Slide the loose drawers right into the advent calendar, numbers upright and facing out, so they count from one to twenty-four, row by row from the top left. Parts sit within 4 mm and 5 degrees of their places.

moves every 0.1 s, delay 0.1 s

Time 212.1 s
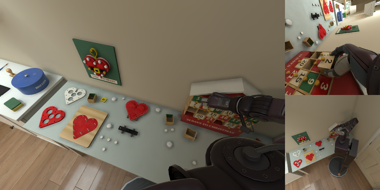C552 R577619335518582555406499533042t513511604i520565605m505566605r492535547l482535543e610536262 E474552

Rt501496500i500505500m500505500
R497500498t500492500i500510500m500509500r500499502l500500502
R496500494t499494500i500507500r500500504l500499503
R495500488502500499500m500504500r500500504l501499505
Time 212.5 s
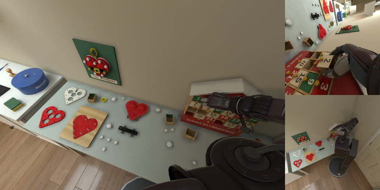C552 R577619335518582555406499533053t514506605i521572605m505571605r492534548l482534543e610536261 E474552

R493500482503500499500r500500502
R493500480506500498500t499500500r499501503l500500503
R494501481509500496500
R501501486511500495500r500500502
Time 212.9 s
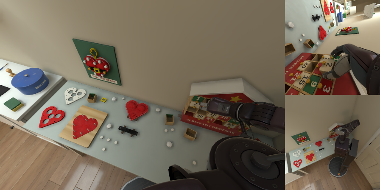C552 R575619329519579558406499533060t513502605i521575605m505575605r492534552l482533548e611541251 E474552

R508502490511500496500l500500501
R514503494510500496500r500500501
R514503497509500496500r500500501
R512501504506500497500
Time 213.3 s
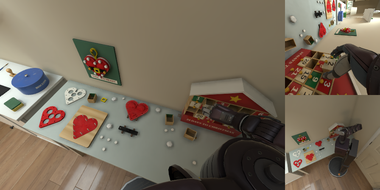C552 R578619325523568570406499533060t512503605i520575605m505575605r492534554l482533550e609550238 E474552

R508500512503500499500r500499501
R506500519
R506500521
R505500519500500499500
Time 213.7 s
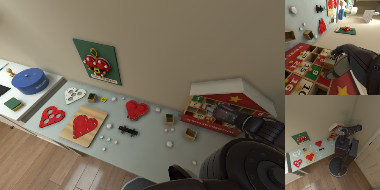C552 R582619329525563574405499533060t512503605i520575605m505575605r492534555l482533550e610552238 E474552

R504499515
R502499510
R501499506
R499500503
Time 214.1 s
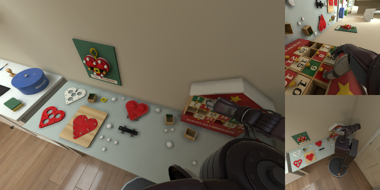C552 R585619335525563574405500532060t512503605i520575605m505575605r492534556l482533550e611552244 E474552

hold
hold
R494500491t500495500i499505500m499507500
R488500479499501501500m499509500
